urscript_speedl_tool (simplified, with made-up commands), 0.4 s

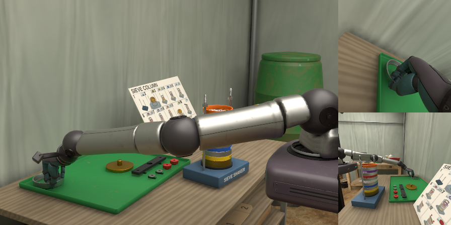R -385 524 1248, -17 96 20, -62 -26 74, 2, tips 15 36 125, 21 53 126, 4 53 125, -12 52 122, -28 51 109. Base. Camera 551, 0 23 97, 100 0 0

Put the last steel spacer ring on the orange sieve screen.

speedl(in_tool([0.001, 0.012, -0.044, 0.00, 0.00, 0.00]), a=5)
rq_move(255)
set_thumb([-0.001, 0.008, -0.003])
set_index([-0.001, -0.003, -0.001])
set_middle([0.000, -0.007, -0.004])
set_ring([-0.001, -0.002, -0.003])
set_little([0.000, 0.000, 0.000])
set_base([0.000, 0.000, 0.000])
